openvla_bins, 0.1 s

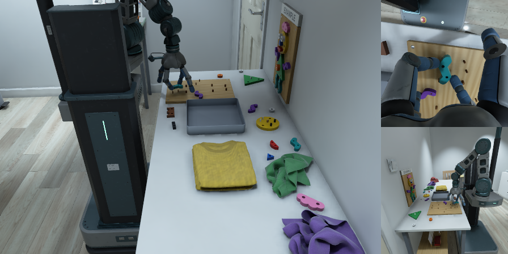R -70 -195 1413, 4 84 54, 60 -45 66, 36, tips 0 -26 156, 98 0 155, 0 29 157, -97 0 156. Base. Camera 644, -3 -84 -54

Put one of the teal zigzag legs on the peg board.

128 128 128 128 127 128 34 128 128 128 128 128 128 128 128 128 128 128 128 128 128 128
